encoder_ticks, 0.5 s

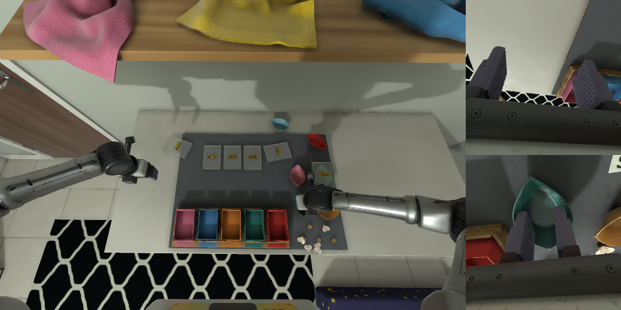R joints 53 58 -110 115 44 -57 73, 298 -288 44, 0 0 -100, 4 -100 0, 26. L joints 63 66 -95 116 65 -69 55, 392 335 167, 0 0 -100, -1 -100 0, 81. Torso joints 499. Base. Head 0 69. Camera 216 0 822, 36 0 -93, 0 -100 0
2654,2704,794,3357,2547,1398,2880,26,2761,2798,965,3369,2792,1265,2673,81,499,0,0,2048,2049,2830

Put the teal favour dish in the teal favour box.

2663,2713,801,3387,2551,1375,2886,31,2761,2798,965,3368,2792,1265,2673,81,499,0,0,2048,2050,2830
